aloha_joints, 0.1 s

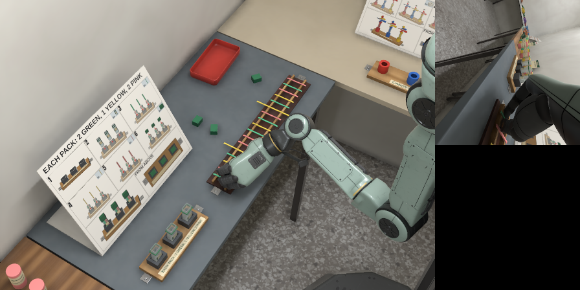R joints 22 -7 110 51 -77 -115, 535 -6 24, 65 -3 -76, 15 98 9, 0, tips 19 45 148, 22 66 150, 8 53 87, -13 49 78. Torso joints 676. Base. Camera 132 928 1449, 26 -57 -78, -90 -43 1
[0.386, -0.128, 1.921, 0.883, -1.348, -2.014, 0.00, 0.019, 0.045, 0.148, 0.022, 0.066, 0.150, 0.008, 0.053, 0.087, -0.013, 0.049, 0.078, 0.676, 0.000, 0.000, 0.000]

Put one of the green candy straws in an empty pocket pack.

[0.382, -0.129, 1.919, 0.882, -1.345, -2.012, 0.00, 0.020, 0.047, 0.148, 0.022, 0.065, 0.149, 0.008, 0.053, 0.083, -0.013, 0.048, 0.075, 0.676, 0.000, 0.000, 0.000]
